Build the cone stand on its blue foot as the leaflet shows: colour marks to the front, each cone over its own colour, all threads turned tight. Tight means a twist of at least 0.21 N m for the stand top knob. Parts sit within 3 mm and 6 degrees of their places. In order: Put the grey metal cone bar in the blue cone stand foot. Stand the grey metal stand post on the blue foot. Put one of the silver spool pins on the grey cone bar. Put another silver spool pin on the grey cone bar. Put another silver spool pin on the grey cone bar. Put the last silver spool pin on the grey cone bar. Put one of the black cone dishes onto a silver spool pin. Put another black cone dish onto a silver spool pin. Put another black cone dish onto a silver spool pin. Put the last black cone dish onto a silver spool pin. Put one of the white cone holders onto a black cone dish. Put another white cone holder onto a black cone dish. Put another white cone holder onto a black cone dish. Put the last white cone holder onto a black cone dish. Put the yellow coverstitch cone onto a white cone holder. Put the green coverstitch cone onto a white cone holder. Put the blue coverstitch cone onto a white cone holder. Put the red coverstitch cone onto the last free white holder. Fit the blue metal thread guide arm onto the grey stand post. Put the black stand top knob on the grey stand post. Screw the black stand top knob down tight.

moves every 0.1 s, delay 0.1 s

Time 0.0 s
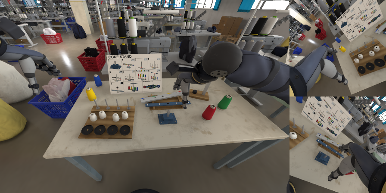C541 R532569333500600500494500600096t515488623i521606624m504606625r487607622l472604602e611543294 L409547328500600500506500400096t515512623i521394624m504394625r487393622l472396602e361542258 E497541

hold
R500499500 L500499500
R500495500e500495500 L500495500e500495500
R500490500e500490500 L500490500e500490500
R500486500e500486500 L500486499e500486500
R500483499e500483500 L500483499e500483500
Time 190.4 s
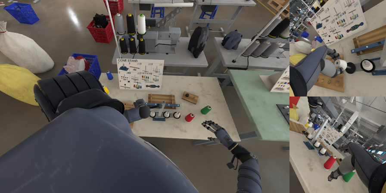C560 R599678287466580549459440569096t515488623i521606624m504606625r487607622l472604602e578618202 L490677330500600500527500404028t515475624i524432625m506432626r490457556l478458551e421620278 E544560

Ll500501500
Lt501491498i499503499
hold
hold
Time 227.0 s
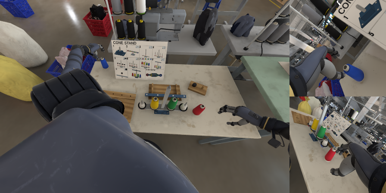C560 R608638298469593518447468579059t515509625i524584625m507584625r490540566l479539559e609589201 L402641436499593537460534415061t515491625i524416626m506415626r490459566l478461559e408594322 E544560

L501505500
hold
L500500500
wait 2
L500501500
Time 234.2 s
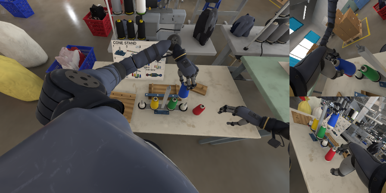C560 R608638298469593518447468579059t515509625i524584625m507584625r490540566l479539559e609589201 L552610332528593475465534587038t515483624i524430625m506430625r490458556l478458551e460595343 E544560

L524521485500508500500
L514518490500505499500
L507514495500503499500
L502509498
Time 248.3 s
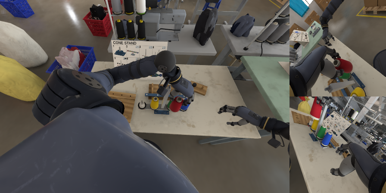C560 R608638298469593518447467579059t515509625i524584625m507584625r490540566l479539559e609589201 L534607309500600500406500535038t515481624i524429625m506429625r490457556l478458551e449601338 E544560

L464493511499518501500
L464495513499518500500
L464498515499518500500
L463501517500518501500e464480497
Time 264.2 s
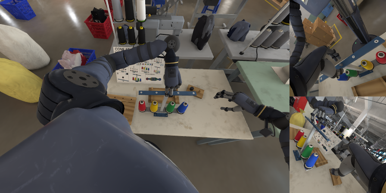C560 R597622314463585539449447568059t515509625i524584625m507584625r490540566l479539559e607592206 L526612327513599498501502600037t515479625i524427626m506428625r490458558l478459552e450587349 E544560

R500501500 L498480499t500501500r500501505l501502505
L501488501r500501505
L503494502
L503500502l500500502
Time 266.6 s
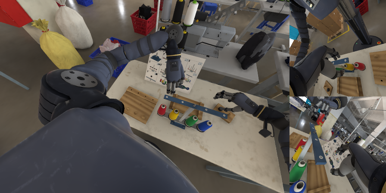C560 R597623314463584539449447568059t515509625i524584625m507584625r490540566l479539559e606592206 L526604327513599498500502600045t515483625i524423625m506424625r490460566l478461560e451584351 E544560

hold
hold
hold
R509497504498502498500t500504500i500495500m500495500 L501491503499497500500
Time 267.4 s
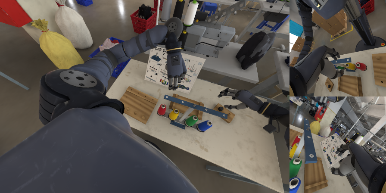C560 R604621317470588536452453574051t515513625i524579625m507579625r490540566l479539559e609588209 L527597330513599495490506599045t515483625i524423625m506424625r490460566l478461560e451582351 E544560

R533488514489513492500t500506499i499497500m500497499r500501499l500500499 L505471513492484499500
R532490512489513493500t500501500i500499500m500499500r500501500l501500500 L505473513492483499500
R532491511489514493500t500507499i499496500m500496499r500500499l500500499e508474517 L505475513492483498500
R534493511488514494500t500499500i500501500m500501500r500500501l500500501 L504477513493483498500
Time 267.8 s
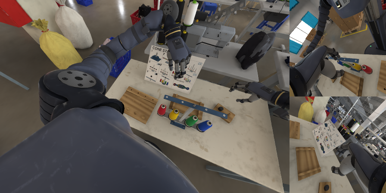C560 R619616323486596525464471589044t515517624i524576625m507577625r490540565l479539559e612579216 L529584335516598487466518592045t515483625i524423625m506424625r490460566l478461560e450578353 E544560

R535495512488513495500 L503478513493483498500
R535499513488512495500 L503479514493484496500
R533502514489511496500 L503480516493484496500
R525506512492509497500 L503481517493483496500
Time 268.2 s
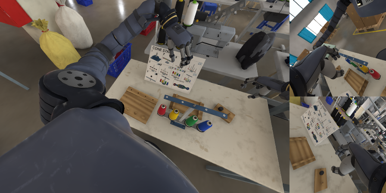C560 R635615327497600509481491598045t515517624i524577625m507577625r490540566l478539560e613568228 L531574341524595481445529578045t515483625i524423625m506424625r490460566l478461560e445576353 E544560

R517510509495505498500 L502482517493483495500
R508509504497502499500 L501483517494483495500
R502506501499501499500 L502484518494483494500
R500503500 L501486521495483494500
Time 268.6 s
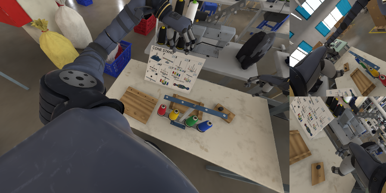C560 R643618331499600500490500599046t515516624i524577625m507577625r490540566l478539560e608564240 L533566348535591479430541558045t515483625i524423625m506424625r490460566l478461560e440575352 E544560

R500502499 L500489523495483494500e482496496
L499492526496483494500
L498497528496483493500
L498505527497485493500
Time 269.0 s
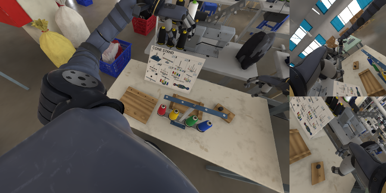C560 R644619331500600500490500600046t515516624i524577625m507577625r490540566l478539560e607565240 L533560359548586483422551535045t515483625i524423625m506424625r490460566l478461560e432574351 E544560

L498511524497487494500
L498513517498489496500
R500500500 L499513509499492497500
L500511503500496498500
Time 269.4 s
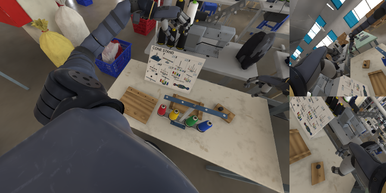C560 R644619331500600500490500600046t515516624i524577625m507577625r490540566l478539560e608565240 L533564370559580490421559516045t515483625i524423625m506424625r490460566l478461560e426576347 E544560

L500507500
L500503499
hold
hold
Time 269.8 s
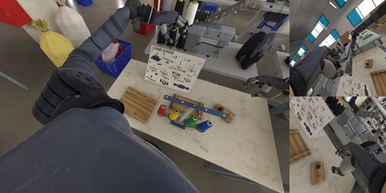C560 R644619331500600500490500600046t515516624i524577625m507577625r490540566l478539560e608565240 L533567371560579492422561513045t515483625i524423625m506424625r490460566l478461560e424578345 E544560

L500500500
hold
R500502500 L500503500
R500507500e501506499 L500507499e499506500
R500513500e501513499 L500512500e499512501
R501517500e501518499 L500517500e500517501
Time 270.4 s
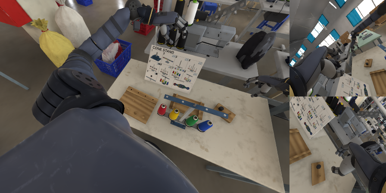C560 R643619331500600500490500600046t515516624i524577625m507577625r490540566l478539560e608564240 L533567370560579492422561514045t515483625i524423625m506424625r490460566l478461560e424577345 E544560

R500520500e500521500 L501521500e500521500
R500525500e499523500 L500525500e499523498
R500527500e498523501 L500527500e499524498
R500524500e499522501 L500524500e499523499
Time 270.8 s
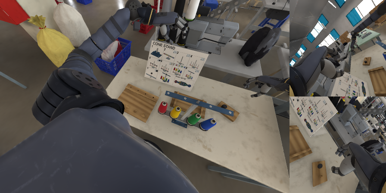C560 R643620331500600500490500600046t515516624i524577625m507577625r490540566l478539560e607564240 L533568371560579492422561513045t515483625i524423625m506424625r490460566l478461560e423576345 E544560

R500521500e500522499 L500520500e500521500
R500522500e500522499 L500521499e500522500
R500522499e500522500 L500522499e500522499
R500520499e500520500 L500520500e500520500
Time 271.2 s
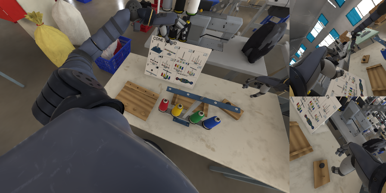C560 R643621331500600500490500600046t515516624i524577625m507577625r490540566l478539560e607564241 L533569370560579492422561513045t515483625i524423625m506424625r490460566l478461560e423577345 E544560

R500518500e500519500 L500518500e500519500
R500519500e500520500 L500520500e500520500
R500519500e500520500 L500519500e500520500
R500520500e500520500 L500519500e500520500
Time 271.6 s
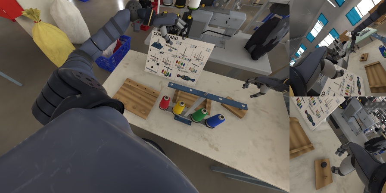C560 R643621331500600500490500600046t515516624i524577625m507577625r490540566l478539560e607564241 L533569371560579492422561513045t515483625i524423625m506424625r490460566l478461560e423577345 E544560

R500520500e500520500 L500520499e499520500
R500520500e500520499 L500520499e499520500
R500521500e500521500 L500521500e500521500
R500521499e500521500 L500521500e500521500
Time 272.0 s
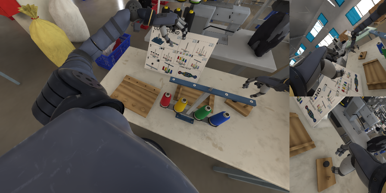C560 R643620331500600500490500600046t515516624i524577625m507577625r490540566l478539560e607564241 L533569370560579492422561513045t515483625i524423625m506424625r490460566l478461560e423577345 E544560

R500519500e500520499 L500519500e500520500
R500519500e501520499 L500519500e500520500
R500520500e500521500 L500520500e500521500
R500518500e501520499 L500518500e500520500
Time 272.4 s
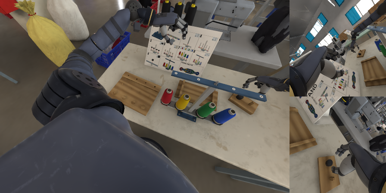C560 R643620331500600500490500600046t515516624i524577625m507577625r490540566l478539560e607564241 L533569371560579492422561513045t515483625i524423625m506424625r490460566l478461560e423577345 E544560

R500514500e502518498 L500514500e501518501
R501509499e501512499 L500509499e500512501
R500504500 L500504499
hold
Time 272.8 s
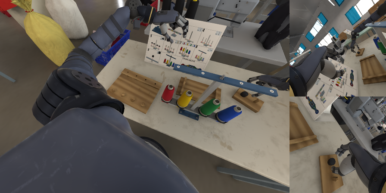C560 R644618331500600500490500600046t515516624i524577625m507577625r490540566l478539560e608564240 L533567370560579492422561513045t515483625i524423625m506424625r490460566l478461560e423577346 E544560

R499500500
hold
hold
R500509500
R499517499
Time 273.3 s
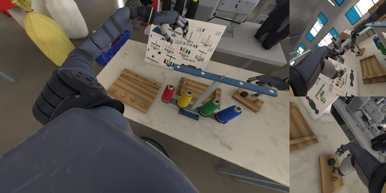C560 R644619331500600500490500600046t515516624i524577625m507577625r490540566l478539560e608565240 L533567370560579492422561513045t515483625i524423625m506424625r490460566l478461560e423577346 E544560

R499518500
R500515500
R499510500
R500506500
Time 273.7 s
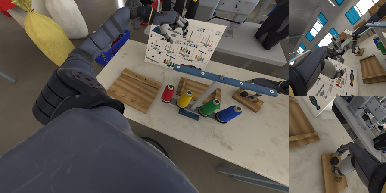C560 R643626331500600500490500600046t515516624i524577625m507578625r490540566l478539560e606568242 L533567370560579492422561513045t515483625i524423625m506424625r490460566l478461560e423577346 E544560

R500503500
hold
hold
hold
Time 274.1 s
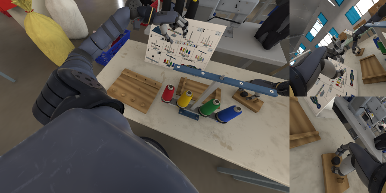C560 R643627331500600500490500600046t515516624i524577625m507578625r490540566l478539560e605568242 L533567370560579492422561513045t515483625i524423625m506424625r490460566l478461560e423577346 E544560

Rt500505500i500495500m500496500
hold
Rm500496500
Rt500504500i500495500m500496500
Rt500503500m500496500
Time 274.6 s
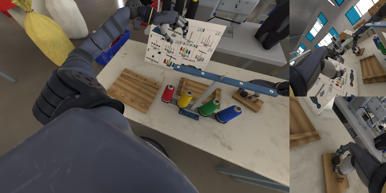C560 R643627331500600500490500600037t515521624i524572625m507573625r490540566l478539560e605568242 L533567370560579492422561513045t515483625i524423625m506424625r490460566l478461560e423577346 E544560

Rt500503500i500495500m500496500
Rt500504500i500495500m500496500
Rm500496500
Rt500504500i500495500m500496500
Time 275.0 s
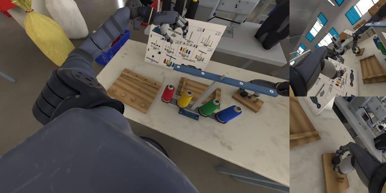C560 R643627331500600500490500600028t515525624i524567625m507568625r490540566l478539560e605568242 L533567370560579492422561513045t515483625i524423625m506424625r490460566l478461560e423577346 E544560

Rt500499500i500501500m500496500
Rt500503499i500498499m499500500
Rt501509498i499496499m500498499r500500498l501500498
Rt501514497i499494499m500497499r500500497l501500497
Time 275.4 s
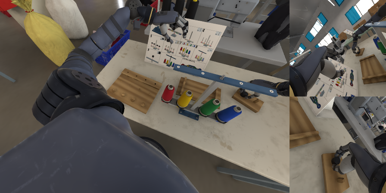C560 R643627331500600500490500600027t515524624i524566625m506567625r490540566l478539560e605568242 L533567370560579492422561513045t515483625i524423625m506424625r490460566l478461560e423577346 E544560

Rt501510498i499495499
R499495499t501510498i499494499m500496499r500500497l501500497
R498486499i499494498m500495498r500500497
R492475499500499500500l500500498
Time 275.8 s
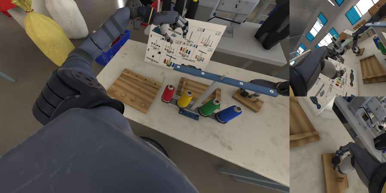C560 R643626331500600500490500600025t515526624i524565626m507567625r490540562l479539556e606568242 L533567370560579492422561513045t515483625i524423625m506424625r490460566l478461560e423577345 E544560

R482466498500497500500t501510498r500500497l500500498
R474461496500497500500t501511498l500500498e516487476
R470459494500496500500t501513497i499493498m499495498r500500497l500501498e515484477
R467459492500495501500t501514496m499494498l500501498
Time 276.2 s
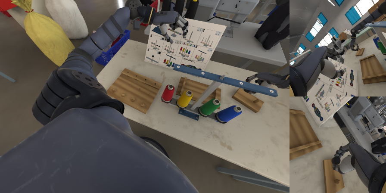C560 R634611330501600500487500599024t515526624i523565625m507566625r490540559l479539554e611564233 L533567370560579492422561513045t515483625i524423625m506424625r490460566l478461560e423577346 E544560

R466459492500495501500r500501498
R466459492500495501500l500501499
R465460492500495501500l500501499
R464461491500495501500r499501499
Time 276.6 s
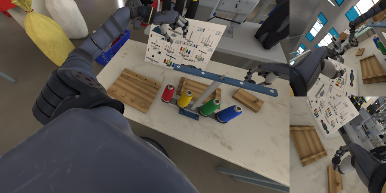C560 R619593326500600501479500598024t515527624i523565625m506566625r491541557l479541552e616558226 L533567370560579492422561513045t515483625i524423625m506424625r490460566l478461560e423577346 E544560

R464462490499494501500e503483495
R463462490499494500500e502482497
R463463490500495500500t501513497r500501499l500501499e502481498
R462465489500495501500
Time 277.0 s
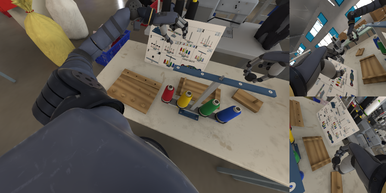C560 R603577322501600500471500596024t515527624i523565625m506566625r490542557l478541551e617552223 L533568370560579492422561514045t515483625i524423625m506424625r490460566l478461560e423577345 E544560

R461465488500495501500
R460466488500495500500
R459469487499495500500
R457471486499495501500
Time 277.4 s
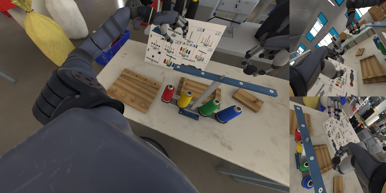C560 R586561317501600501464500593024t515527624i523565625m506566625r490542556l478542551e617544224 L533567370560579492422561513045t515483625i524423625m506424625r490460566l478461560e423577346 E544560

R456475486500496501500
R457482486500496500500
R461489486500497500500e497488505
R469497489499498501500e498491503
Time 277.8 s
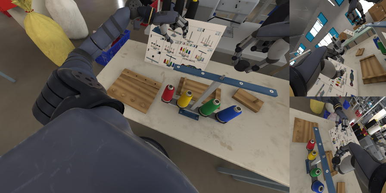C560 R567552310501600501459500591024t515527624i523565625m506566625r490542556l478542551e616538227 L533567370560579492422561513045t515483625i524423625m506424625r490460566l478461560e423577346 E544560

R479503493e499499503
R489507496500499500500e499503503 L500500500
R496507499e501504499
R500505500500500501500
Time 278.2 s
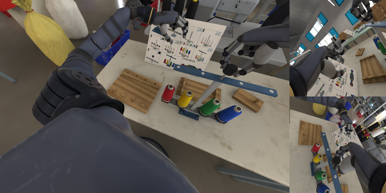C560 R559553307501600500457500590024t515527624i523565625m506566625r490542556l478542551e615536228 L533567370560579492422561513045t515483625i524423625m506424625r490460566l478461560e423577345 E544560

hold
hold
hold
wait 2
R499503499501500499500
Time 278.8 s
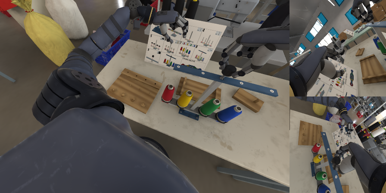C560 R559554308500600500457500590024t515527624i523565625m506566625r490542556l478542551e616537228 L533567370560579492422561513045t515483625i524423625m506424625r490460566l478461560e423577346 E544560

R499507498502500499500
R500508499
R500507499
R500507500
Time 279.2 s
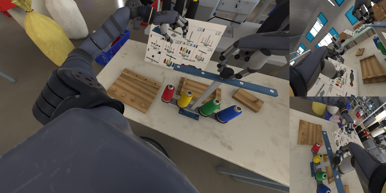C560 R559557307500600502457499590024t515527624i523565625m506566625r490542556l478542551e616538227 L533567370560579492422561513045t515483625i524423625m506424625r490460566l478461560e423577346 E544560

R500506500
R500503500
hold
hold
R500500500500509500500
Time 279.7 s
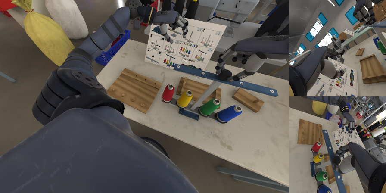C560 R559558307500600502457499590024t515527624i523565625m506566625r490542556l478542551e616539227 L533567370560579492422561513045t515483625i524423625m506424625r490460566l478461560e423577346 E544560

R500500500500521501500
R500500500500531501500
R500500500500538500500
R499501500500541500500
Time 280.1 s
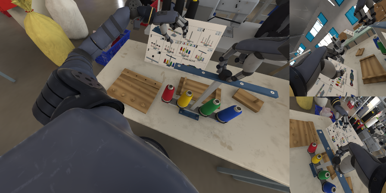C560 R559558307500600501484498599024t514527624i523565625m506566625r490542556l478542551e616536227 L533567370560579492422561513045t515483625i524423625m506424625r490460566l478461560e423577346 E544560

R499501501501542501500
R499500501501542501500t504513497i499493498r500501500
R500500500500541501500e480475526
R500500500499534500500e480470519
